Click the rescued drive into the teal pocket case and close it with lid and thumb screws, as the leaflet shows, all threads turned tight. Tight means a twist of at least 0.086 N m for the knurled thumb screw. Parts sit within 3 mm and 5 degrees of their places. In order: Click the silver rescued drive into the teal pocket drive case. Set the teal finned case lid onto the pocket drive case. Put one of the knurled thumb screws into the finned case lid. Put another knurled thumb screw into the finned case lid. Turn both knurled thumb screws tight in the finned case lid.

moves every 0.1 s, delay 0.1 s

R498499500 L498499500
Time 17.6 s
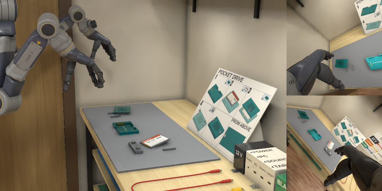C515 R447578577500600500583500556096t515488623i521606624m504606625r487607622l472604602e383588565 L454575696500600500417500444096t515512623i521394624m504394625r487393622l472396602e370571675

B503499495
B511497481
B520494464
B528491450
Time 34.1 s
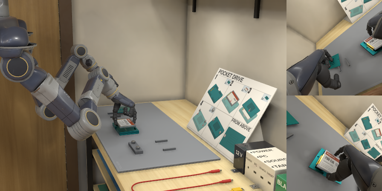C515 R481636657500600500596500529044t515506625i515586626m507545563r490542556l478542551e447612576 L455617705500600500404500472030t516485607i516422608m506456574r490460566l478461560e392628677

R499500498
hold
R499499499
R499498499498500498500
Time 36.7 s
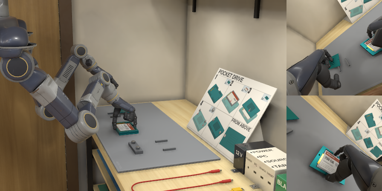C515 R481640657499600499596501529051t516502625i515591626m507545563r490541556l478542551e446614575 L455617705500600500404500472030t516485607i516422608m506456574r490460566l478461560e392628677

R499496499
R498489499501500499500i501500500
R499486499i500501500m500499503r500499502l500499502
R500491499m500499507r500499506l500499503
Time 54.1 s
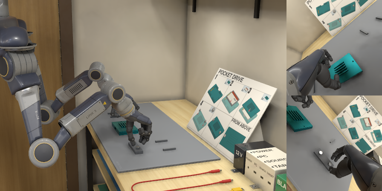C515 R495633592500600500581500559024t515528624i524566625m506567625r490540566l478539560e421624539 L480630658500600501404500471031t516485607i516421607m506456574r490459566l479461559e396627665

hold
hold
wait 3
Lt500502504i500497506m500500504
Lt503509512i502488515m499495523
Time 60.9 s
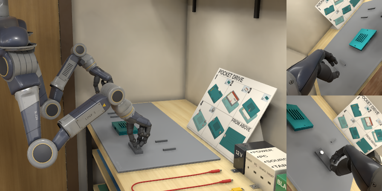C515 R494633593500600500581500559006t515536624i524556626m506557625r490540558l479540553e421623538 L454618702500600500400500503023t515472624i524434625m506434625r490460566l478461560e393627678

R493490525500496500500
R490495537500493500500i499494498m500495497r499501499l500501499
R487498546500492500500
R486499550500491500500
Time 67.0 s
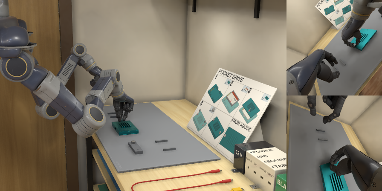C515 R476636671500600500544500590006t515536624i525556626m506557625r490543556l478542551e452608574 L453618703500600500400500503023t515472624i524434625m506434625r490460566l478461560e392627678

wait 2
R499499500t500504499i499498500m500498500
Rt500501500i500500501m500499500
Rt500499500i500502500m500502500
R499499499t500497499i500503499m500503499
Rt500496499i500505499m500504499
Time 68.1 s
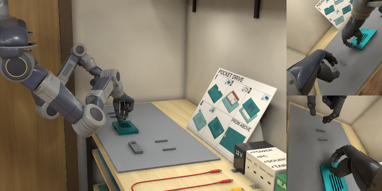C515 R476636671500600500544500590023t515528624i525566626m506565625r490543559l478540553e452608574 L453618702500600500400500503023t515472624i524434625m506434625r490460566l478461560e392627678

Rr500498505l501499504
R499497499r500500503l501499504
R499492499r500500502
R499488499r500500502l500500502
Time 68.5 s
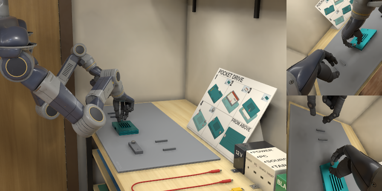C515 R476635671500600500544500590024t515527624i524566625m506566626r490541564l479539558e452607574 L453618702500600500400500503023t515472624i524434625m506434625r490460566l478461560e392627678

R499488499
R499491499r500499501
hold
hold
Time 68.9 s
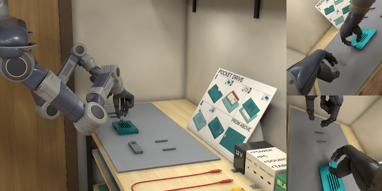C515 R476631671500600500544500590024t515527624i524567625m506566626r490540566l478539560e454606574 L453618702500600500400500503023t515472624i524434625m506434625r490460566l478461560e392627678

hold
R502499488
R505498475e499505480
R508498462e496508470
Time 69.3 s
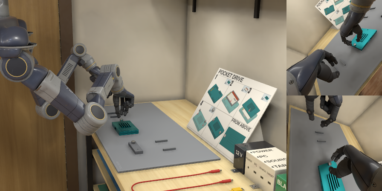C515 R476630669500600500544500590024t515527624i524567625m506566626r490540566l478539560e453607573 L453618703500600500400500503023t515472624i524434625m506434625r490460566l478461560e392627678

R511498454e491511466
R512498450e487511465
R511498449e485510466
R511498449e484509468
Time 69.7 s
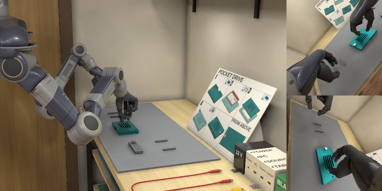C515 R481630647500600500544500590024t515527624i524567625m506566626r490540566l478539560e447612555 L453617702500600500400500503023t515472624i524434625m506434625r490460566l478461560e392627678

R512498449e483508470
R512498449e483506472
R511498449e483505475
R511499450500501501500e483504478
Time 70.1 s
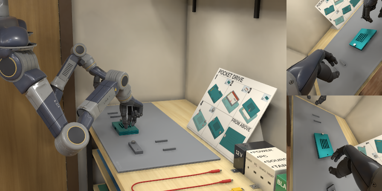C515 R486629624500600500544500590024t515527624i524567625m506566626r490540566l478539560e439616542 L453618702500600500400500503023t515472624i524434625m506434625r490460566l478461560e393627678

R510501455e484503482
R507508469499500500500
R503515484
R501511495
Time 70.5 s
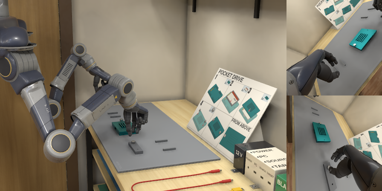C515 R490631608500600500545500589024t515527624i524567625m506566626r490540566l478539560e431618537 L453617702500600500400500503023t515472624i524434625m506434625r490460566l478461560e393627678

R500503499
hold
hold
R499504500
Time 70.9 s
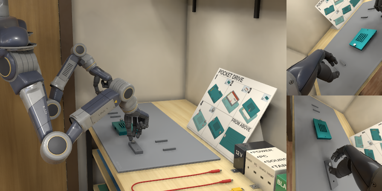C515 R491633607500600500545500589024t515527624i524567625m506566626r490540566l478539560e431619537 L454618702500600500400500503023t515472624i524434625m506434625r490460566l478461560e393627678

R498509501
R498510501
R499509500
hold
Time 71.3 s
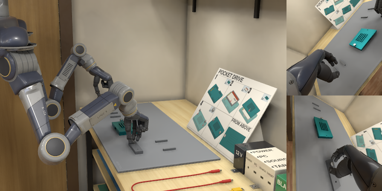C515 R490638607500600500545500589024t515527624i524567625m506566626r490540566l478539560e428620538 L453618702500600500400500503023t515472624i524434625m506434625r490460566l478461560e393627678

R499501500
Rm500501500
hold
Rt500504500i500496500m501496500 Lm500501500
Rt500505500i500495500m500495500
Ri500495500m500495500
Rt500504500i500493500m500494500 Lt500499500
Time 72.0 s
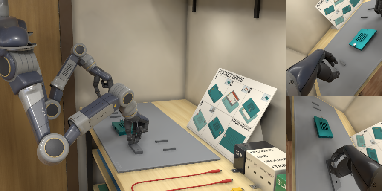C515 R490638607500600500545500589018t515531624i524565626m506562625r490540566l478539560e428620538 L453618702500600500400500503023t515472624i524434625m506434625r490460566l478461560e393627678

Rt500504500i500493499m500495500
Rt500504500i500492499m500494500
Rt500499500i500492499m500497500
Rt500499500i500495500m500499500
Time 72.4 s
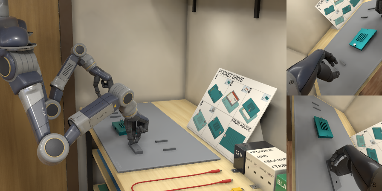C515 R490638607500600500545500589009t515534625i524557625m506558626r490540566l478539560e428620538 L453618702500600500400500503022t515471624i524434625m506435625r490460566l478461560e393627678

Rt500501500i500498500m500498499
Rt500507498i499500499m500496498
Rt501512497i499498499m500495498r500500498l501500498
Rt501514496i499496498m500494497r500500497
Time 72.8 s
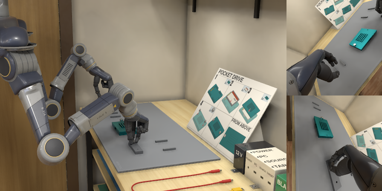C515 R490638607500600500545500589008t515533625i524555626m506557626r490540566l478539560e428620538 L453618702500600500400500503022t515471624i524434625m506435625r490460566l478461560e393627678

Ri499495498l501501497
Rm499493497r500500497l501500497
Rr500500497
Rl500500498
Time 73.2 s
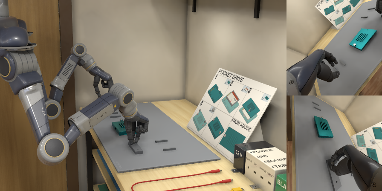C515 R490638607500600500545500589006t515535624i524555625m507557625r490540563l479539557e428620538 L453618702500600500400500503022t515471624i524434625m506435625r490460566l478461560e393627678

Rr500500497l500500498 L500500499
R499496500 L501500496500499500500
R499491500r500501497l500501498 L503501493500497500500
R499485500 L506502491500495500500
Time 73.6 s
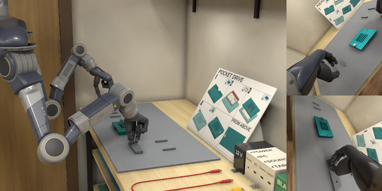C515 R490637607500600500545500589006t515535624i524555625m506556625r490540559l479539554e429620538 L454618701500600500400500502022t515471624i524434625m506435625r490460566l478461560e392628677

R499482502500497500500 L508503488500494500500
R498486509500486500500r500501499l500501498 L509503485500493500500
R497493516500475500500 L511504483500492500500
R496497519501470500500 L513505481500490500500
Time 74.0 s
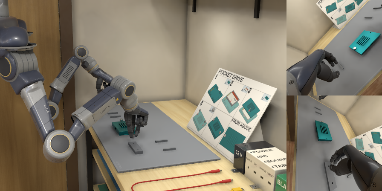C515 R490631609500600500536500593006t515535624i524555625m506556625r490541557l479541552e434617537 L457619696500600499400500494022t515471624i524434625m506435625r490460566l478461560e391628675

R496498521501468500500r499501499l500501499 L513505480500490500500
R495499521500468500500e529479512 L513505480500490499500
R495499521500468500500e529478516 L514505480500490499500
R495500521500468500500e527480521 L513505480500489500500
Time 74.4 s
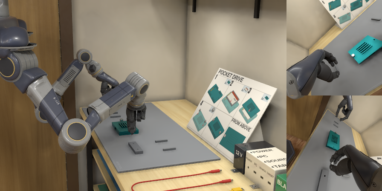C515 R489630619500600499483501599006t515535624i524555625m506556625r490542556l478542551e450606543 L465622687500600499403500477022t515471624i524434625m506435625r490460566l478461560e390629671

R495500521501468500500e525480526 L513505480500489500500
R496499521501468500500 L514505480500490500500
R496499521500468500500 L514505480500490500500
R495500521500468500500 L512506481500491500500
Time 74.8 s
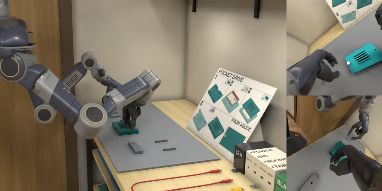C515 R487630629500600500438500578006t515535624i524555625m506556625r490542556l478542551e460597556 L471624678500600500408500461022t515471624i524434625m506435625r490460566l478461560e393628668

R495499521500468500500 L510507484501492499500
R495499521500468500500 L506509489500495499500
R495500520500470499500 L503511494500497500500
R496504515500476499500 L501510497
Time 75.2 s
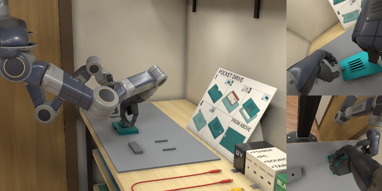C515 R486631638499600500408500540006t515535624i524555625m506556625r490542556l478542551e465587575 L475628672500600500412500452022t515471624i524434625m506435625r490460566l478461560e393628667

R497507510500484500500 L499508498
R498505504500492500500t500511496m500494498r500501499 L499504499
hold
R499500499
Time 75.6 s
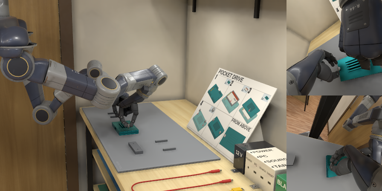C515 R485633642500600500402500520006t515535624i524555625m506556626r490542556l478542551e465584582 L475631671500600500413500451022t515471624i524434625m506435625r490460566l478461560e392629666

hold
hold
hold
hold
R499500500
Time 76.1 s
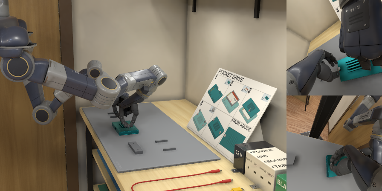C515 R485633642500600500402500520006t515535624i524555625m506557626r490543556l478542550e465585582 L476631671500600500413500451022t515471624i524434625m506435625r490460566l478461560e392629666

hold
hold
hold
R499500499 L499502500
R499502499 L499504500
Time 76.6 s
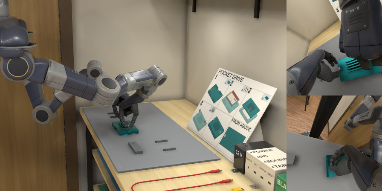C515 R485633642500600500402500520006t515535624i524555625m506557626r490543556l478542550e465585582 L476631671500600500413500451022t515471624i524434625m506435625r490460566l478461560e391629666

R499503499 L499504500
R499502499 L499504499
R499502499 L499505499
R499502499 L499505499
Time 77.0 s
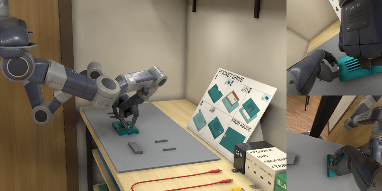C515 R485635642500600500402500520006t515535624i524555625m506557626r490543556l478542550e465585582 L476634671500600500413500451022t515471624i524434625m506435625r490460566l478461560e390629666

R498502500 L499504500
R498502500 L499504500
R499502499 L499504500
R499501499 L499503500
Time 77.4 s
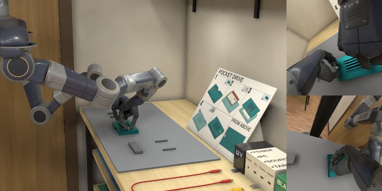C515 R485636642500600500402500520006t515536624i524556625m506557626r490543556l478542550e465585582 L476636671500600500413500451022t515471624i524434625m506435625r490460566l478461560e389629667

L499502500
hold
hold
L499499499
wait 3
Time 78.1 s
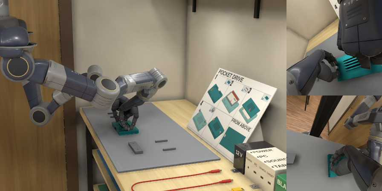C515 R485636642500600500402500520006t515535624i524555625m506556626r490543556l478542550e465586582 L475636671500600500413500451022t515471624i524434625m506435625r490460566l478461560e388630667

L499499499
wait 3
R499500500t500512496i499494498m500493496 L499500500t500495500i500505500m500505500
L499501500
Lt500495500i500505500m500505500
Rm499493497 Lt500495500i500505500m500505500
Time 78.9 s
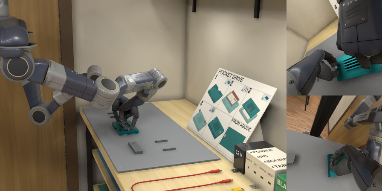C515 R485636642500600500402500520005t515535624i524555625m507556625r490543556l478542550e465585582 L475637671500600500413500451014t515467624i524438625m506439625r490460566l478461560e388630666

Ri498495498 Lt500496500i500505500m500505500
Lt500497500i500505500m500505500
Lt500499500i499502500m500501500
Lt501494498i499502499m500502498
Lt501488496i499504498m500504497r500500497l501500497
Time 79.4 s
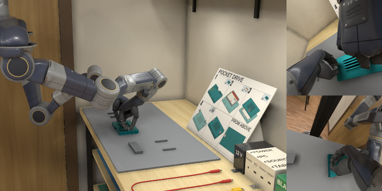C515 R485636642500600500402500520005t515535624i524555625m506556625r490543556l478542550e465585582 L476637671500600500413500451008t515465625i524442626m506442626r490460566l478461560e388630666

Lt501485495i499506498m500506497
R499500500 Li499506498r500500497
R499500500500504500500 L500500500500504500500t501487496i498507498r500500497l501500497
R499501500500524499500e500513474 L500500500500524500500
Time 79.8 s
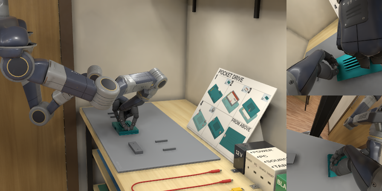C515 R485636642500600500403500522005t515535624i524555625m506556625r490543556l478542550e465586582 L475637671500600500412500453006t515464624i524443626m507443625r490460562l479461556e388630667

R498501499500546499500 L499500500499546500500r500500497
R498501499500557500500 L499500500499556500500r500500497l500500498
R499501499501559500500e479536451 L499500500500558500500
R499501499501559500500 L499500500500559500500
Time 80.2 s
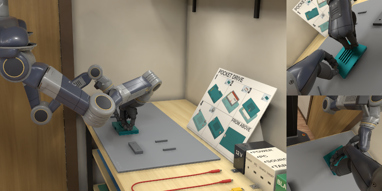C515 R485636642500600499438501578005t514535624i524555625m506556625r490543556l478542550e462596566 L475637671499600500402499518006t515464624i524443626m507443625r490460559l479461554e388630670

R499501500500559500500 L499500500500558499500r500499498l500499498
R499500500500557500500 L499500500499556499500
R499500500500554499500 L499500500499554500500
R499500500500548499500 L500500500500547500500r499499499l500499499
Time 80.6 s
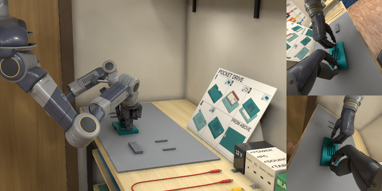C515 R485636642500600499529501596005t514535624i524555625m506556625r490543556l478542550e447612552 L476637671500600500460500592006t515464624i523443626m507443625r490459557l479460552e404622681

R499500500500541499500 L499500500500540500500
R498500500500537500500e492509511 L499499499500537500500
R498500500500537500500 L500499499500537499500r500498499l500499500e521474524
R499500500499538499500 L500499499500538499500e519467536
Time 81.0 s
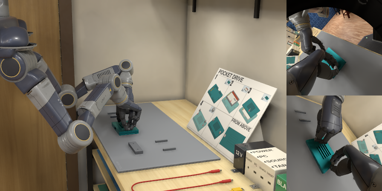C515 R485636642499600500578500563005t514535624i524555625m506556625r490543556l478542550e443617557 L476637671500600500519500598006t515464625i523443626m507443625r490458556l478459551e415612688

R498500500499538499500 L499500500500538500500e520461534
R498500500500529500500t502512496 L499500501500527500500e517468521
R499500500500513500500 L499500501500511500500
hold
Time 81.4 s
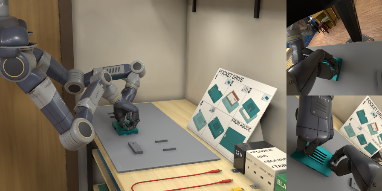C515 R484636642500600501596500527005t515535624i524555625m506556625r490543556l478542550e443617564 L476637671500600500555500583006t515464625i524443626m507443625r490457556l478458551e421600698

hold
Rm500494497 Lt500488496i499506498
R499499499t501506499i500498500m500497499 L499499499t500494498i500503499m500503499
Rt500499500i500501500m500501500 Lt500501500i500499500m500499500
Rt500498500i500501500m500502500 Lt500502500i500498500m500498500
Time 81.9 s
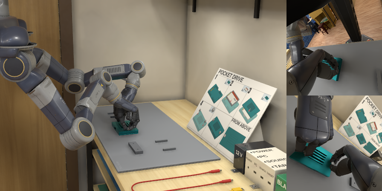C515 R484636642500600500596500527006t515535624i524555625m506556626r490543556l478542550e443617564 L476637671500600500555500584006t515464625i524442626m507443625r490457556l478458551e421600698

R499499500500496500500t500497500i500503500m500503500 L499499500500496500500t500503500i499497500m500497500e499499505
R499500500500475500500t500496500i500504500m500504500 L499499500500476500500t500503500i499496500m500496500e483505519
R499501499500453500500t500495500i500508500m500508500r500498502l500499502 L498499500500454500500t500506500i500493500m500493500r500502502l500501502e465520521
R499500499500445500500t500497500m500506500r500499503l500499503 L497499499500445500500r500501504
